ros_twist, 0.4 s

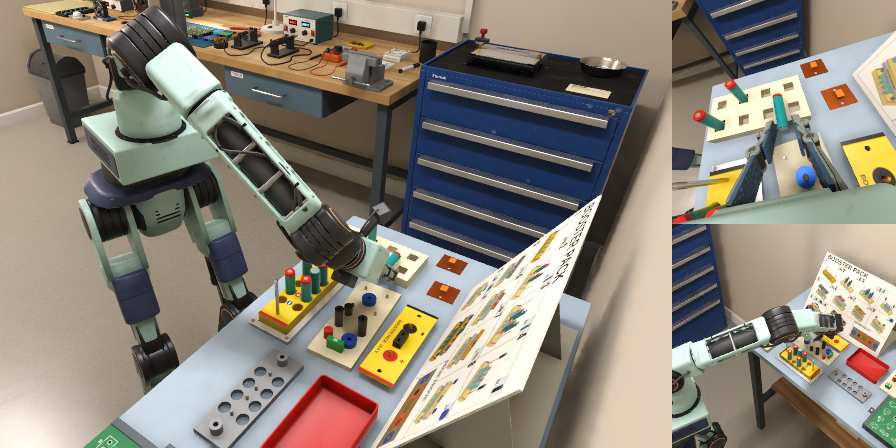R 575 191 885, -21 68 -71, 96 29 0, 30. Base. Camera 1076 -355 1488, -63 54 -56, 64 77 3

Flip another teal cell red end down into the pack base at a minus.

twist: {linear: {x: 0.000, y: -0.001, z: -0.003}, angular: {x: 0.00, y: 0.00, z: 0.00}}
gripper: {position: 0.009}
cmd_vel: {linear: {x: 0.000, y: 0.000}, angular: {z: 0.000}}
